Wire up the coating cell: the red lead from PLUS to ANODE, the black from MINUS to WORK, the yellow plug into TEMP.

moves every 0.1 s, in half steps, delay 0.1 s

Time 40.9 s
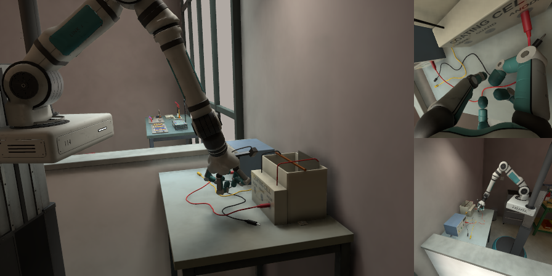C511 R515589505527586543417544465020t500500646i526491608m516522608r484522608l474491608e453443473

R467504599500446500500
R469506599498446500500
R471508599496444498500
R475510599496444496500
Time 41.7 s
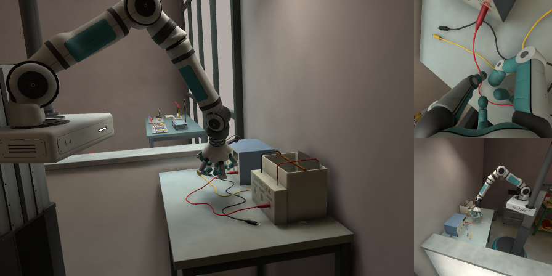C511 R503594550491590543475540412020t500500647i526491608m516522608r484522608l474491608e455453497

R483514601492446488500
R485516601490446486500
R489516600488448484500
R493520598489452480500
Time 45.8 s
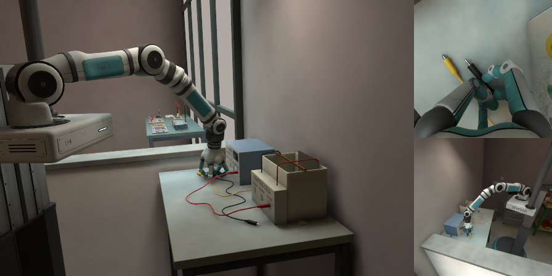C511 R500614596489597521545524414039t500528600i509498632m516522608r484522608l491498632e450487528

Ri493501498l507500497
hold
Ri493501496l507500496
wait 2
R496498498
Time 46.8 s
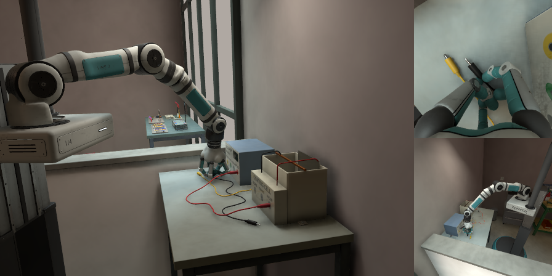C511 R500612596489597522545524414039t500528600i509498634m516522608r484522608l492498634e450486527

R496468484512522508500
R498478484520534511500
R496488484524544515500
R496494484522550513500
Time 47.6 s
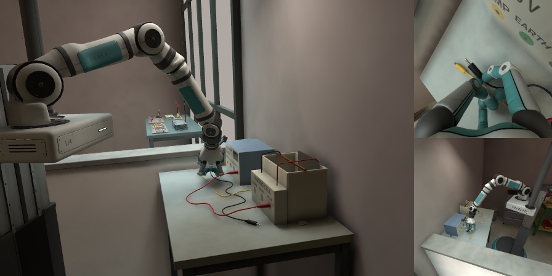C511 R499606591496587549491549413039t500528600i509498634m516522608r484522608l492498634e452471520

R496496488506548504500
R496498488502548502500
R496498486496548500500
R493496482482544491500
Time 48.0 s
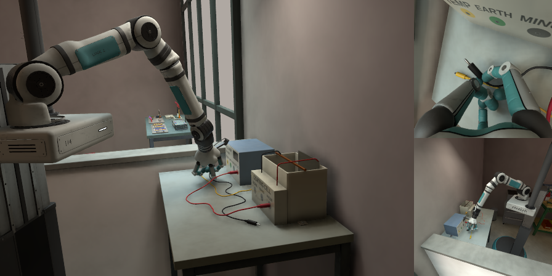C511 R499606589512585552459552425039t500528600i509498634m516522608r484522608l492498634e449467520

R493496474467540483500
R493496472463538481500
R493498472465540481500
R495498480476544491500
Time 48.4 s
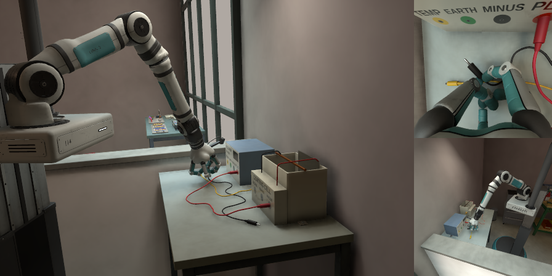C511 R499605583534590527441543432039t500528600i509498634m516522608r484522608l492498634e441462526

R498498488488548502500
R500498490498550510500
R502498492502548514500
R504496494502544516500
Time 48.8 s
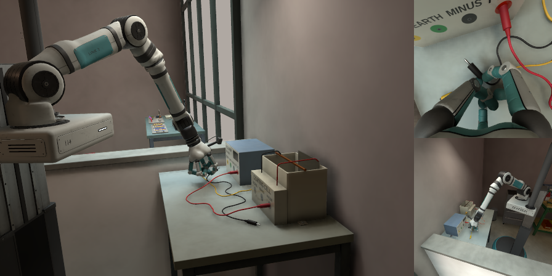C511 R499606579539592503420536452039t500528600i509498634m516522608r484522608l492498634e437465530

R504498496504536514500
R508498498504524510500
R514498498504512504500
R510496498502504500500
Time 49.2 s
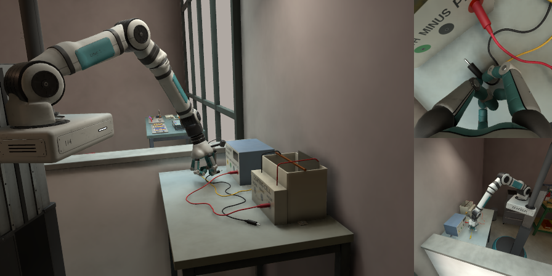C511 R500606578529596496407527477039t500528600i509498634m516522608r484522608l492498634e439467530

R502496498500502500500
hold
hold
R504498500
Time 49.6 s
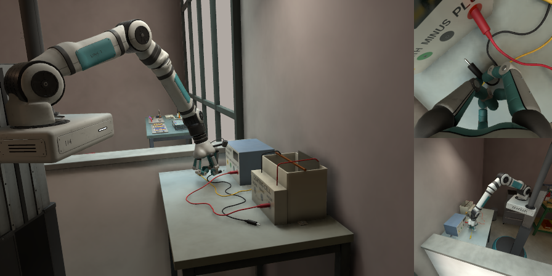C511 R502605578528596496406527479039t500528600i509498634m516522608r484522608l492498634e440468529

R514496502502500500500
R522494503
R526496505
R524498503
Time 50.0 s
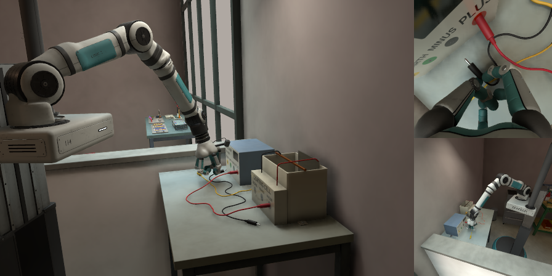C511 R505605579528596497406527479039t500528600i509498634m516522608r484522608l492498634e441469529

R522496501
R516496502
R512496502
R510496502502500498500
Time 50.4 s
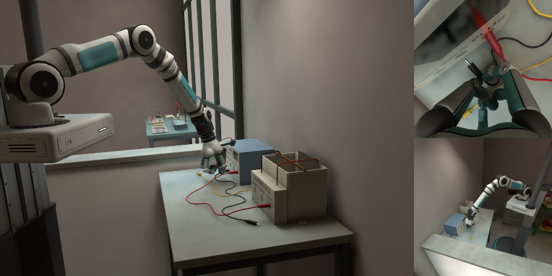C511 R510605580528596497406527479039t500528600i509498634m516522608r484522608l492498634e443472529

R506496500502500496500
R504492500502498492500
R504488502502498488500
R502488500502500484500
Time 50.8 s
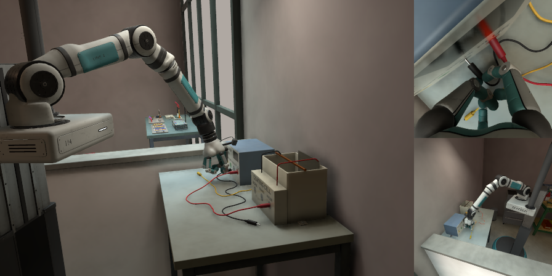C511 R512605580531595498407530479039t500528600i509498634m516522608r484522608l492499634e444472528

R502488502504498484500
R500492502504498490500
R500494500
Rt500500499
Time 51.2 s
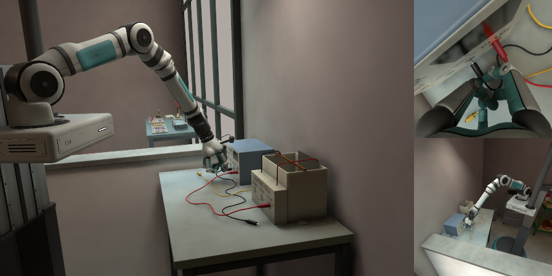C511 R513603581540592500411539479039t500528600i509500634m516522608r484522608l491500634e442470529

hold
R500496498500500498500
R502496498500500494500t500500501
R504494500502500490500
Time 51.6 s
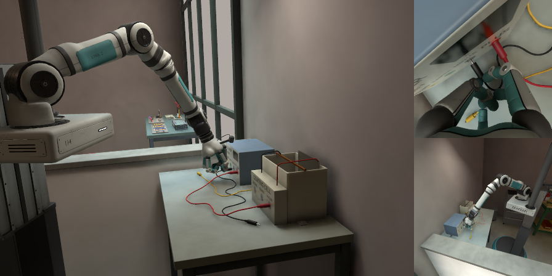C511 R513603581541591500411540479039t500528599i509500634m516522608r484522608l491500634e442470529

R506494500502500490500
R506496500502500492500
R508498500502498494500
R510496500
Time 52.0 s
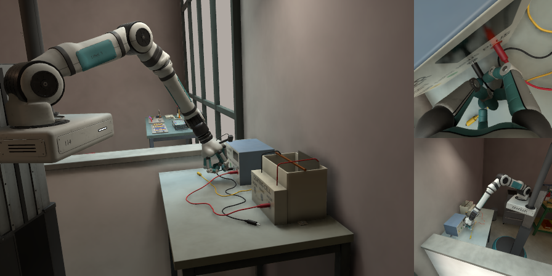C511 R514602581547588501414546479039t500528600i509501634m516522608r484522608l491501634e441470530

R512496500
R514494502
R514496500
R514496500
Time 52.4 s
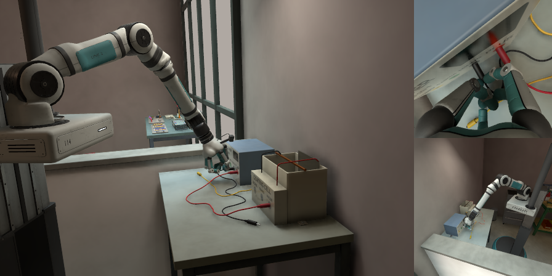C511 R516602582548588502414547479039t500528600i509503634m516522608r484522608l491502633e441470529

R514496502i494496497
R516496502i495495498l507494497
Rl506493498
Ri495493500l504493500
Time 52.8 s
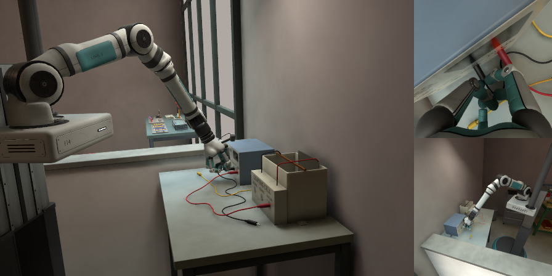C511 R517602582547588502414547479039t500528600i510506632m516522608r484522608l492506632e442471529

hold
Rt500500499i497494501l503493500
hold
R500498498
R490500496
R486500494
R488498494500502502500t500500501i496497499l504497498
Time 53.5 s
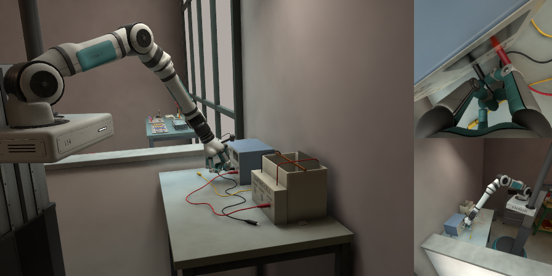C511 R516602582548588502414547479039t500528599i509504633m516522608r484522608l491503633e442470529

R494498496
R500498498500500498500
Ri495500497
Rt500500499i495499498l504498498
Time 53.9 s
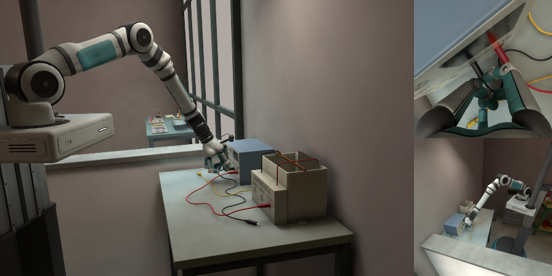C511 R516602581548588502414547479039t500528600i509501634m516522608r484522608l491500634e441470529

hold
hold
R500480498t500491528i515492475l485492475
R498462492500498502500t500476545i521489467l479489467
R477450467498500504500t500476537i520491477l481491477
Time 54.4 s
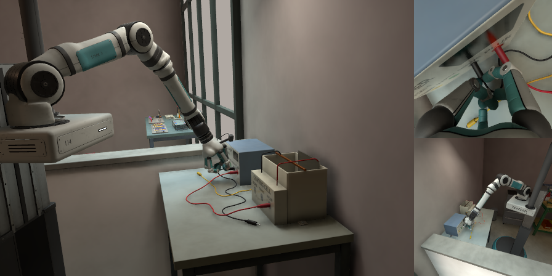C511 R516601581548588502414547479038t500527607i510499629m516522608r484522608l489498628e441469529

R458452437496506504500i507497496l493498496
R471468411498514508500t500493505i501500502
R493488392500522512500t500495503
R508502386500526512500i499501500
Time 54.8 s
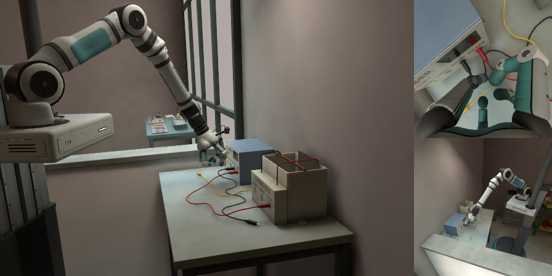C511 R510592569544590499412543483023t500504644i527491608m516522608r484522608l473491608e439456523

R512508386500528512500
R512510386502530512500
R513510388504530510500
R513512390504532510500
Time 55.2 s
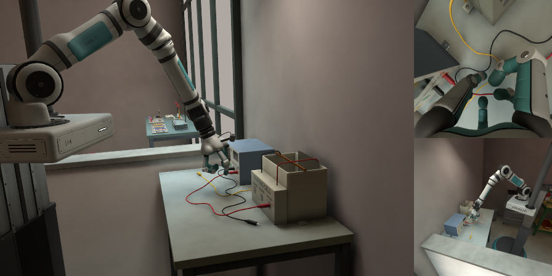C511 R513594544535593492406535503020t500500646i526492608m516522608r484522608l474492608e444451512

R515514389504534508500
R515514389504534508500
R515512387506534506500
R515512389506534504500
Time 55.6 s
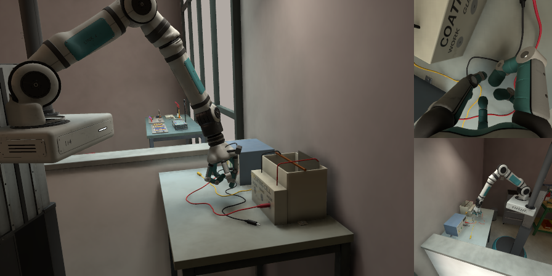C511 R516597519525596488408528528020t500500646i526492608m516522608r484522608l474492608e451451501

R515514389506534504500
R513516394506534504500
R513518402506532504500
R508518430504522502500
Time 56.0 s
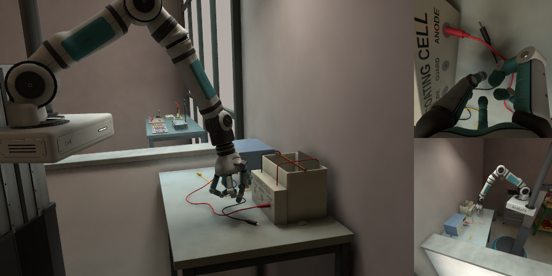C511 R520601495519597487418523552020t500500646i526492608m516522608r484522608l474492608e457452488

R505516460502510500500
R501510482500504500500
hold
hold
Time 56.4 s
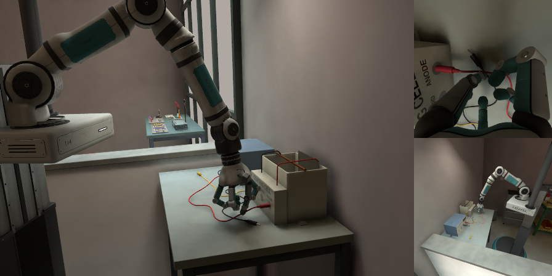C511 R522605484516598488424520562020t500500646i526492608m516522608r484522608l474492608e461455482

hold
R492496504
R484498508
R478500513
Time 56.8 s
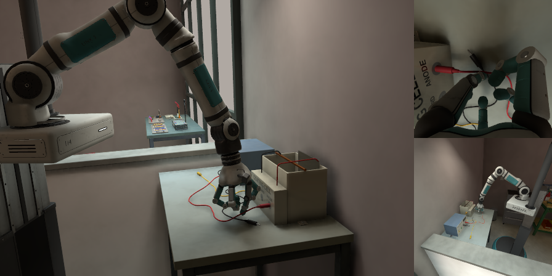C511 R521605485516598488424520562020t500500646i526492608m516522608r484522608l474492608e461455482

R476504515
R476514513
R482522511
R490520506
